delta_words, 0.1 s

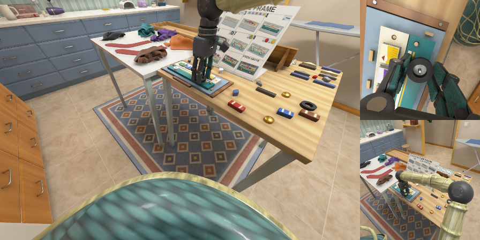R 93 261 499, 0 100 0, -74 0 -68, 45. Base. Camera 1136, 0 74 67, 100 0 0

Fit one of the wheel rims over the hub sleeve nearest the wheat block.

R left 1 away 1 tipaway 0 close 10 B500500500
